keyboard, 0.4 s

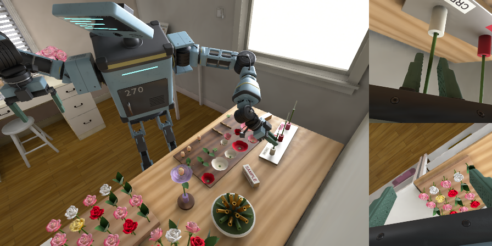R -531 348 533, 0 100 0, 93 0 37, 110. L 378 679 644, 71 66 -24, 32 0 95, 22. Base. Camera 780, -6 63 77, 100 9 0

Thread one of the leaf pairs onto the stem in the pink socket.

L> a14 r13 w5
